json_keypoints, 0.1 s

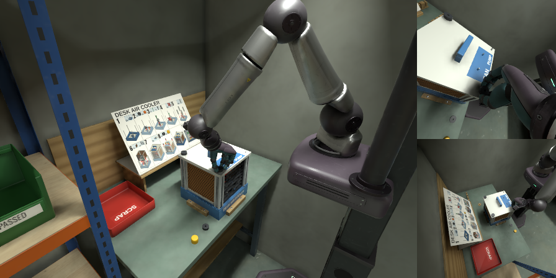R 383 179 255, 1 0 -100, -16 -99 0, 19, tips 15 28 124, 24 63 126, 6 62 125, -10 43 56, -22 41 51. Base. Camera -19 760 735, 55 -70 -46, -78 -62 1
{"arm": {"points": [381.4, 178.9, 375.1, 386.1, 198.6, 255.2, 379.9, 159.8, 255.0], "thumb": [14.9, 28.1, 124.4], "index": [24.1, 62.6, 125.6], "middle": [6.1, 62.2, 125.0], "ring": [-10.2, 42.8, 55.6], "little": [-21.8, 41.5, 50.8]}, "base": [0.0, 0.0, 0.000]}

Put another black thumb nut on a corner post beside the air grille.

{"arm": {"points": [382.8, 177.6, 373.3, 389.9, 188.3, 253.4, 377.0, 167.7, 253.2], "thumb": [17.1, 45.4, 120.0], "index": [22.5, 54.4, 123.2], "middle": [6.3, 54.6, 121.9], "ring": [-10.5, 42.3, 56.0], "little": [-21.1, 40.6, 51.7]}}
